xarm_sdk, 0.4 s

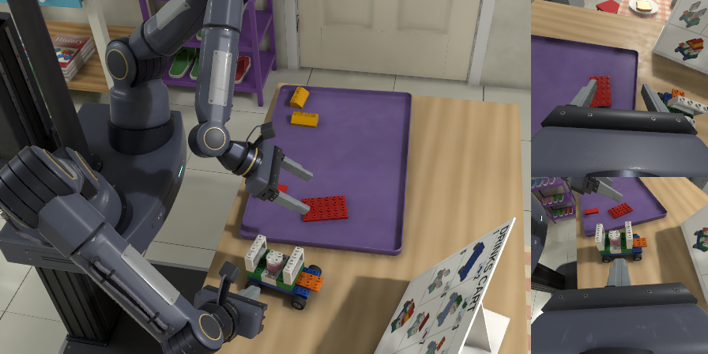R 449 -308 120, 16 81 -57, 98 -19 0, 0. L 492 -45 115, 79 9 -60, 11 -99 0, 82. Base. Camera 691 -958 1093, -21 68 -71, 97 22 -7
right.set_servo_cartesian([449.3, -308.0, 120.1, 179.9, -55.2, 79.0])
right.set_gripper_position(0)
left.set_servo_cartesian([492.1, -45.1, 115.3, -179.7, -52.9, 6.0])
left.set_gripper_position(633)
base.move(0.0, 0.0, 0.0)

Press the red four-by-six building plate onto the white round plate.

right.set_servo_cartesian([449.4, -307.9, 120.1, 180.1, -55.2, 79.0])
left.set_servo_cartesian([518.0, 7.8, 73.2, -179.8, -53.7, 14.3])
base.move(0.2, -0.1, 0.0)
